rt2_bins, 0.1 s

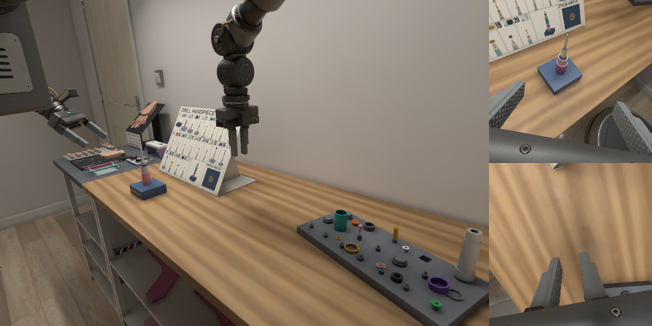R 496 -371 187, 0 1 -100, 74 -68 -1, 23. L 542 129 210, 13 -72 -68, -98 -18 0, 110. Camera -221 -543 390, 93 21 -31, 20 -98 -5

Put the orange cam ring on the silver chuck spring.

0 123 110 125 127 128 135 202 128 128 128 128 128 128 0
